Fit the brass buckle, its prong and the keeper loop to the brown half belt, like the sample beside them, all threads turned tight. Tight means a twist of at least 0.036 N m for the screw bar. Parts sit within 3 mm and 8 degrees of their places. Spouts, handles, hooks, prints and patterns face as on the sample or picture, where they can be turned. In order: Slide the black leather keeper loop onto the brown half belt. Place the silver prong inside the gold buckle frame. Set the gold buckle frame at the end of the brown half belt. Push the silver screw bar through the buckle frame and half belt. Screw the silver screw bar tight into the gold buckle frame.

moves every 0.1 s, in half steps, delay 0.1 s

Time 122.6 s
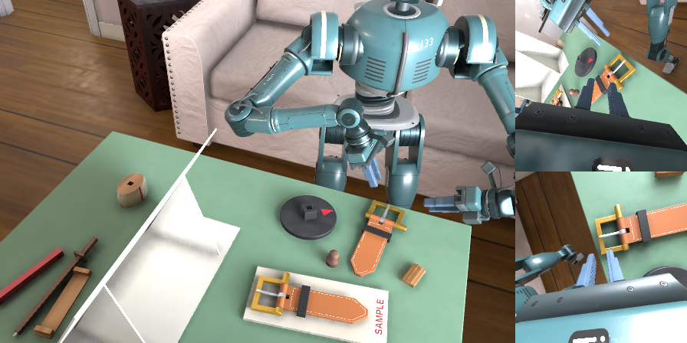C542 R581728487539590479452500412021e491701524 L606721459423548541560576525026e681707503

done
